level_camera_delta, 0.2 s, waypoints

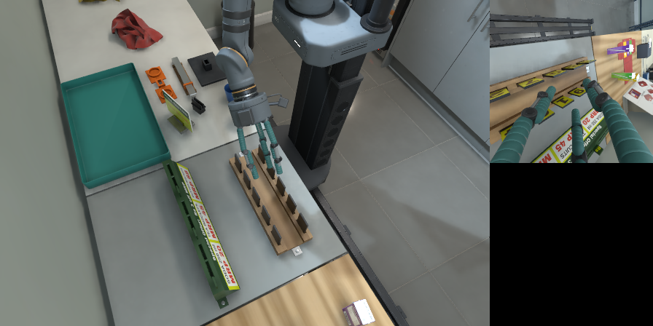R 60 742 441, 29 74 -60, 72 -58 -37, 60. Camera 1722, 0 85 53, 100 0 0

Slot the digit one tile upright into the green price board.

R481509489499500500472
